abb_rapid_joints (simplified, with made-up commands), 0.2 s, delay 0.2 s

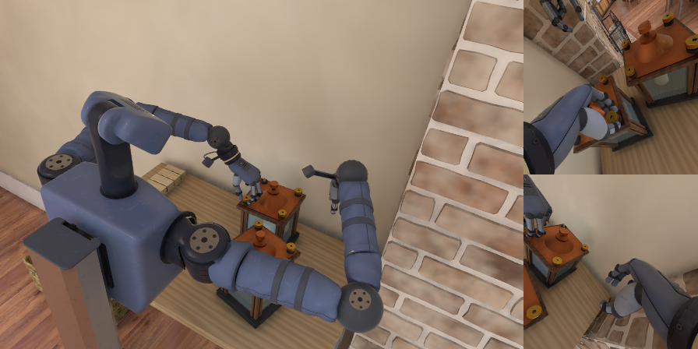R joints 104 86 -84 115 92 -68 11, 476 -365 1204, 5 2 -100, 94 34 6, 37, tips 15 21 125, 23 72 125, 6 73 125, -10 40 66, -21 39 59. L joints 93 22 -97 96 102 -44 -15, 484 -76 1072, 0 -5 -100, -10 99 -5, 18, tips 16 -29 124, 24 -62 125, 6 -63 125, -10 -40 58, -21 -40 53. Torso joints 782. Base. Camera -450 -606 1994, 71 36 -61, 51 -86 7
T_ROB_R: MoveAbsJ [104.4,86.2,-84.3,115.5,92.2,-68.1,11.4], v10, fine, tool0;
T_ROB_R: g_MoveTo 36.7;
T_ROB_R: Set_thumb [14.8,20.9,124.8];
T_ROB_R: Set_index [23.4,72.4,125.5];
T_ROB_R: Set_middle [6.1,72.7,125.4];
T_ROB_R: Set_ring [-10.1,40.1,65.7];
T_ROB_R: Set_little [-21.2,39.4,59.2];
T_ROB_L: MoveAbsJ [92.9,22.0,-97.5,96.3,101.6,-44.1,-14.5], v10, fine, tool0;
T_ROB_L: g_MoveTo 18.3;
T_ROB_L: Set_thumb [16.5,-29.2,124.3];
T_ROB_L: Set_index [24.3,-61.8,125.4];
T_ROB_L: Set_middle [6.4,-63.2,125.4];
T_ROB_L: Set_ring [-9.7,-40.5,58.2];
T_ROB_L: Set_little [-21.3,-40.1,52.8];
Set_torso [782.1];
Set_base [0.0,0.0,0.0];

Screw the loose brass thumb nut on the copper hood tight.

T_ROB_R: MoveAbsJ [104.7,86.0,-84.0,115.1,92.5,-68.6,11.2], v10, fine, tool0;
T_ROB_R: Set_thumb [14.6,20.5,124.8];
T_ROB_R: Set_index [23.4,72.8,125.5];
T_ROB_R: Set_middle [6.3,73.1,125.5];
T_ROB_R: Set_ring [-10.2,40.0,65.7];
T_ROB_R: Set_little [-20.9,39.4,59.2];
T_ROB_L: MoveAbsJ [83.4,10.5,-82.7,71.4,119.1,-78.0,-69.0], v500, fine, tool0;
T_ROB_L: g_MoveTo 3.3;
T_ROB_L: Set_thumb [14.4,-39.3,122.3];
T_ROB_L: Set_index [23.5,-57.8,124.4];
T_ROB_L: Set_middle [6.4,-58.4,123.6];
T_ROB_L: Set_ring [-10.6,-42.0,56.3];
T_ROB_L: Set_little [-21.2,-40.6,51.4];
Set_torso [778.7];
